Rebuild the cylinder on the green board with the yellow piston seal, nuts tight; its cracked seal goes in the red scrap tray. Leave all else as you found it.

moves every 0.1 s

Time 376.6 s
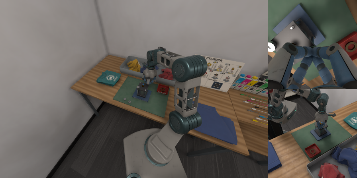C550 R531639390500600500593500464004t500489656i510500656m500512657r490500656e554552325

R500503500500552500500t500507496i488500493m500487492r512500493e500502501
R500503501499533500500t500508496i487500493m500486492r513500493
R500503501500513500500i487500492m500485491r514500492
Rt500509495i486500492
Rm500484491
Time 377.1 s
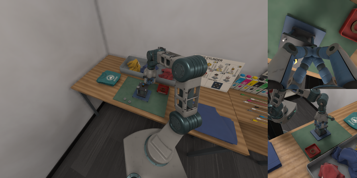C550 R531639390500600500572500431003t500489656i509500656m500511656r491500656e554552325

hold
R500500501r514500491
R500495500
R500493501500488500500
R500495500500467500500m500485491r514500492
R500499500500451500500
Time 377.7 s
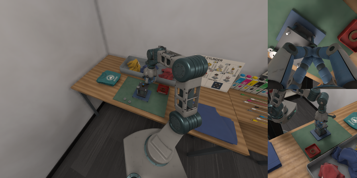C550 R531637390500600500590500457002t500489656i509500656m500511656r491500655e554551324

R500500500500446500500
R500500500500445500500
R500500500500445500500
R500500500500445500500
R500500500500445500500t500507497i489500494m500488493r511500494e502504501
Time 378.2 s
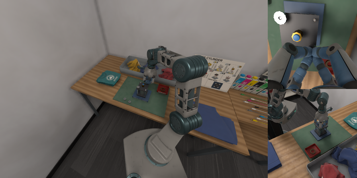C550 R531637390500600500584500554002t500489656i509500656m500511656r491500656e555552324

R499500500500446500500t500501500i499500499m500498499r501500499
R500500500500446500500t500499500i500500499m500499499r500500499
R500500500500445500500
R500500500500445500500r502500499
R500500500500445500500i498500499
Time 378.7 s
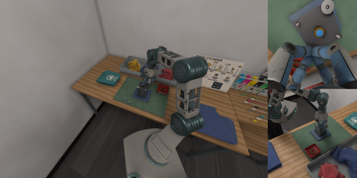C550 R531637390500600500499500600006t500487656i511500656m500513657r489500656e555553325

R500500500500446500500t500502500
R500500500500446500500m500497499
R500500500500445499500e501504498
R500500500500445499500t500501499
R500500499500445500500
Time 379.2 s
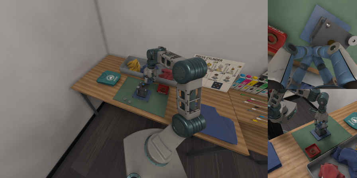C550 R531637390500600500415500552006t500488657i511500656m500512657r489500656e555554325

R499500500500445500500
R500500500500446500500
R500500500500446500500
R500500500500445500500
R500500500500445500500
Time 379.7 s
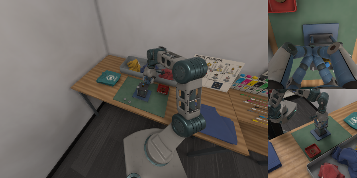C550 R531637390500600500410500456006t500487656i511500656m500512657r489500656e555554325

R500500500500446500500e501504500
R500500500501446500500
R500500500501445500500
R500503500500457500500
R500508500500479500500
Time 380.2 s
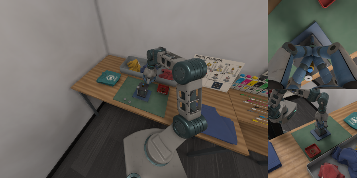C550 R531638390500600500477500403006t500487656i511500656m500512657r489500656e556555324

R500509500500507500500
R500505500500533500500
R500504500500549500500
R500503500500555500500e500502500
R500503500499556500500
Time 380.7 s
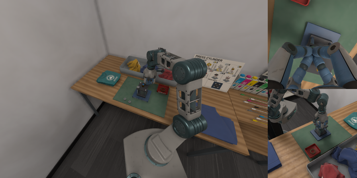C550 R531639390500600500420500440006t500487656i512500656m500512657r489500656e556555325

R500503500499556500500
R500503500500556500500
R500503500500556500500
R500503500499556500500
R500503500499556500500e500502501
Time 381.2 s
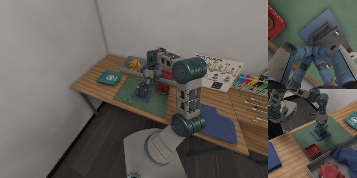C550 R531639390500600500404500526006t500487656i512500656m500512657r489500656e555554325

R500503500499556500500
R500503500500556500500
R500503500500556500500
R501503500500556500500
R501503500499556501500i497500499
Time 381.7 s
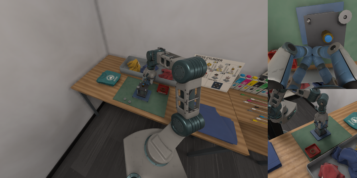C550 R531639390500600501481499598006t500487656i512500656m500512657r489500656e555553325

R500503499499556501500
R500503499500556500500e500501500
R500503499500556500500
R500503499500556501500
R500503500499555501500
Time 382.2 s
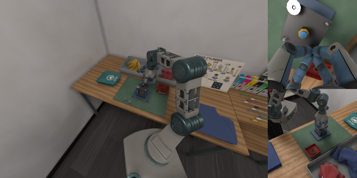C550 R531639390500600500573500568006t500487656i512500657m500512657r489500655e555553325

R500503500499555500500
R500503500500556500500e500501500
R500503500500556500500
R500503499500556500500
R500503500500556500500
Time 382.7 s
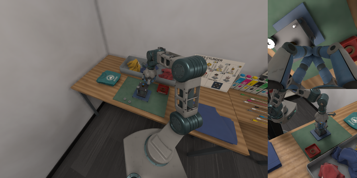C550 R531639390500600500597500474006t500487656i512500657m500512657r489500655e554552325

R500502500500556500500
R500502500500544500500
R500502500500522500500
R500502500500507500500t500506497i491500495m500491495r508500496
Rt500510495i484500491m500484491r514500492
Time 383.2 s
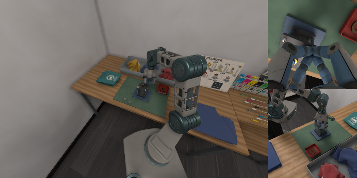C550 R531639390500600500572500431005t500488656i512500656m500512656r490500655e554551325

Rt500511495i483500491m500483491r516500492
hold
R499497499i484500491
R499493499500496500500
R499493499500478500500t500509495i486500492m500485492r512500493
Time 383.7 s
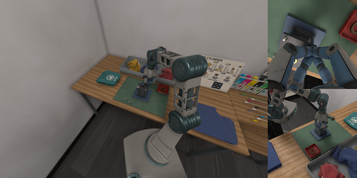C550 R531637390500600500577500436003t500489656i510500656m500511657r491500656e554551325

R500495499500458500500t500506497i491500495m500490494r509500495e502502500
R500499501500448500500t500498501i503500502m500502501r496500502e503504500
R500500500500445500500
R500500500500445500500t500499501i502500501
R500500500500445500500
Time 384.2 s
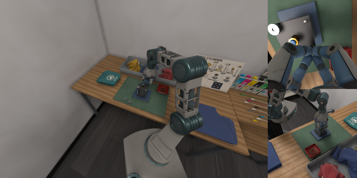C550 R531637390500600500597500526008t500486658i512500658m500513658r488500657e555552325

R500500500500445500500t500501500
R500500500500445500500
R500500500500446500500
R500500500500446500500e502504500
R500500500500445500500
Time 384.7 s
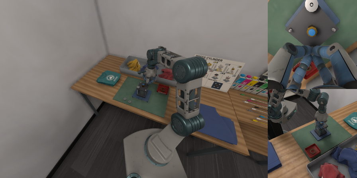C550 R531637390500600500529500596007t500487658i513500658m500513658r487500658e555553324

R500500500500445500500
R500501500500445500500
R500501500500446500500
R500500500500446500500
R500500500500445500500
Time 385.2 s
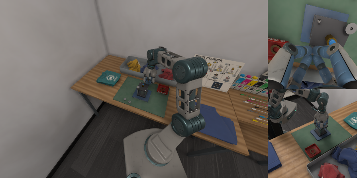C550 R531637390499600500435500576007t500487658i513500658m500513658r487500658e555553325

R500500500500445499500
R500500499500445499500e500504499
R499500500500445500500
R500500500500446500500
R500500501500446500500
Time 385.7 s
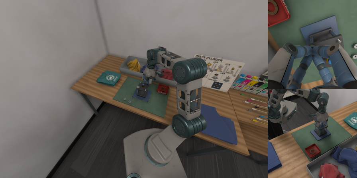C550 R531637390500600500401500485007t500487658i513500658m500513658r487500658e555554325

R500500500500445500500
R500499500501445500500
R500499500501446500500
R500500500500446500500e501503500
R500501500500449500500
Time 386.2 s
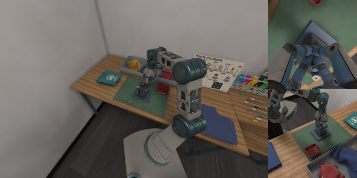C550 R531637390500600500460500408007t500487658i513500658m500513658r487500658e556555324

R500505500500467500500
R500509499500491500500
R500508500500521500500
R501503500500544500500
R501503500500554500500
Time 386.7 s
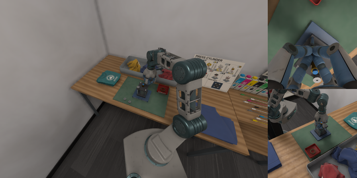C550 R531639390500600500441500419007t500487658i513500657m500513658r487500658e556555325

R500503500500556500500e500502500
R500503500499556500500m500499500
R501503500499556500500m500498499
R501503500499556500500
R500503499500556500500
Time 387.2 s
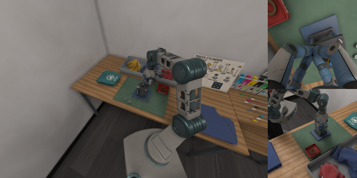C550 R531639390500600500400500497007t500487658i513500657m500513658r487500658e555554325

R500503499500556500500
R500503499499556500500
R500503500499555500500e500503502
R500503500499555500500
R500503499500556500500
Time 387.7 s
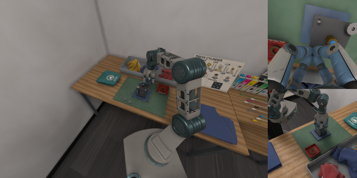C550 R531639390500600500453500588006t500487658i513500657m500513657r487500657e555554325

R500503500500556500500
R500503500500556501500
R500503500500556501500t500501499
R500503500500556500500m500498499
R500503500499556500500e501503501
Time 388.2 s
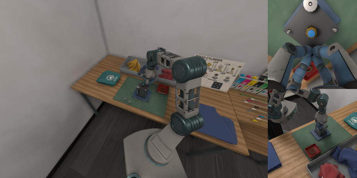C550 R531639390500600500550500587006t500487657i512500657m500513657r487500657e555553325

R500503500500555500500t500501500
R500503499500555500500
R500503500500556500500t500500501m500499500
R500503500500556500500
R500503500500556500500m500500501
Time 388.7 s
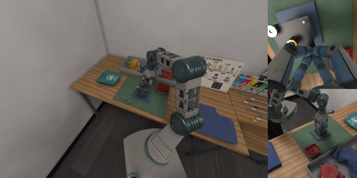C550 R531639390500600500600500504006t500488658i513500658m500513658r487500657e554553325

R500503500500556500500m500499500
R501503500500556500500t500499500
R501502500500552500500m500501500
R500497500500534500500e501501499
R500492500
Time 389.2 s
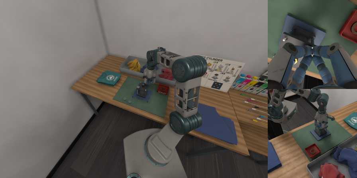C550 R531638390500600500573500431007t500487658i513500658m500513658r487500658e554552325

R501492500
Rm500499500
hold
hold
hold
R499500500500478500500t500490500i510500500m500510500r490500500
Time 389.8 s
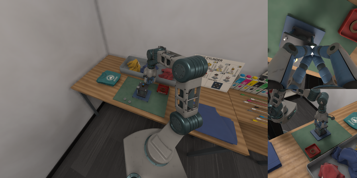C550 R531637390500600500572500431007t500487658i513500658m500513658r487500658e554552324

R499500500500456500500
R500500500500448500500
R500501500500451500500
R500503500500468500500
R500506500
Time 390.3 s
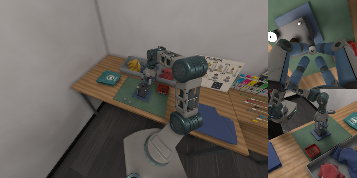C550 R531637390500600500600500501027t500477658i523500658m500523658r477500658e554552325

R501508500
R501508500
R500508500500500500500
R499507500
R500504500
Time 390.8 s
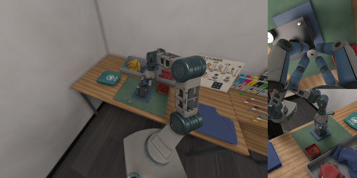C550 R531641390500600500600500503027t500477658i523500658m500523658r477500658e554553326

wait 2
R500500500
hold
Rt500506500i495500500m500494500r506500500
hold
Rt500506500i495500500m500494500r506500500
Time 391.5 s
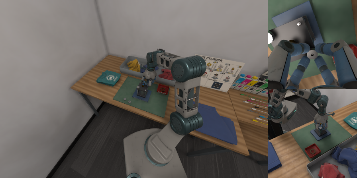C550 R531642390500600500600500503022t500479658i521500658m500521658r479500658e554553326

Rt500506497i491500496m500491496r509500496
Rt500517490i475500485m500474484r525500485
Rt500527482i462500472m500461471r538500472
R500500500500507500500t500529481i460500469m500459468r540500469
R500499500500518500500t500527482i461500470
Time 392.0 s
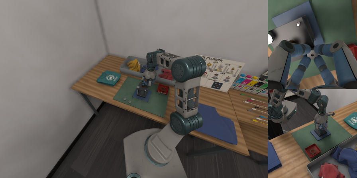C550 R531642390500600500600500499017t500482657i518500657m500518657r482500657e554553326

R500499500500526500500e501502500
R500499500500529500500
R500499500500530500500
R500499500500530500500
R500499500500529500500
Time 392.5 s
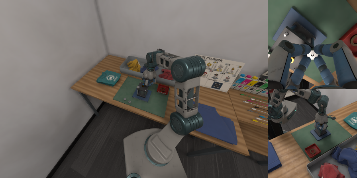C550 R531642390500600500586499449016t500482656i518500657m500518657r482500657e554553326

R500499500500529500500
R500499500500523500500
R500499500501512500500
hold
hold
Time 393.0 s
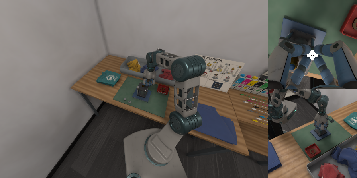C550 R531642390500600500566500425016t500482656i518500657m500518657r482500657e554552326

hold
hold
R500498500
hold
hold
Rt500514493i479500488m500478487r522500487
Rt500499500i501500500m500499500r501500500
Rt500498500i502500500m500502500r498500500
Rt500497500i503500500m500503500r497500500
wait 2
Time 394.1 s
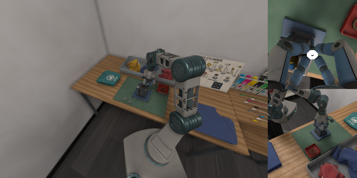C550 R531642390500600500566500425023t500479657i521500657m500521658r479500658e554552326

R500500499500491500500t500501500
R500500499500476500500t500499500m500502500r499500500
R500500500499465500500i501500500
R500500500499461500500r499500500
R500500500500461500500e502503499
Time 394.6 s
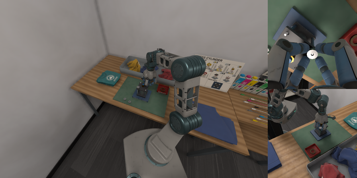C550 R531642390500600500592500461026t500478657i522500657m500523658r478500658e554553326

R500500500500461500500
R501500500500469500500t500500501
R500500500500485500500r499500500
hold
hold
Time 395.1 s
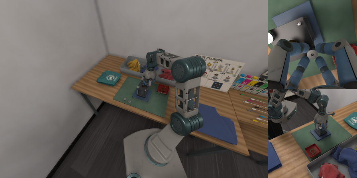C550 R531641390500600500600500503027t500478658i522500657m500523658r477500657e554553326

Rt500499500
hold
hold
hold
R500501500
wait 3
Rt500506500i496500501m500494500r505500500
